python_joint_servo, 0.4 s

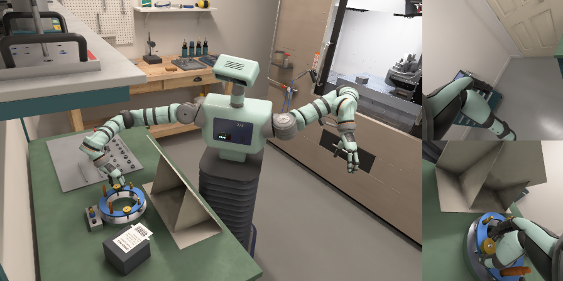R joints 29 80 -16 85 146 -97 -43, 452 -427 76, 0 0 -100, 24 97 0, 36, tips 13 15 104, 20 64 106, 6 64 105. L joints 77 140 -51 129 126 -80 67, 330 448 304, 0 0 -100, -91 -42 0, 81, tips 13 10 103, 18 -89 104, 3 -90 105. Torso joints 228. Base. Camera 1303 158 882, -85 -18 -50, -24 97 5
right.servo_j([0.508, 1.405, -0.276, 1.480, 2.550, -1.687, -0.751])
right.gripper.move(0.036)
right.move_thumb(0.013, 0.015, 0.104)
right.move_index(0.020, 0.064, 0.106)
right.move_middle(0.006, 0.064, 0.105)
left.servo_j([1.347, 2.449, -0.886, 2.244, 2.207, -1.391, 1.174])
left.gripper.move(0.081)
left.move_thumb(0.013, 0.010, 0.103)
left.move_index(0.018, -0.089, 0.104)
left.move_middle(0.003, -0.090, 0.105)
torso.move(0.228)
base.move(0.000, 0.000, 0.000)

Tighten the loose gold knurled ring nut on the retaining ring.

right.servo_j([0.512, 1.404, -0.279, 1.480, 2.548, -1.689, -0.744])
right.gripper.move(0.030)
right.move_thumb(0.013, 0.020, 0.104)
right.move_index(0.020, 0.058, 0.105)
right.move_middle(0.005, 0.060, 0.105)
left.servo_j([1.346, 2.448, -0.885, 2.243, 2.206, -1.391, 1.174])
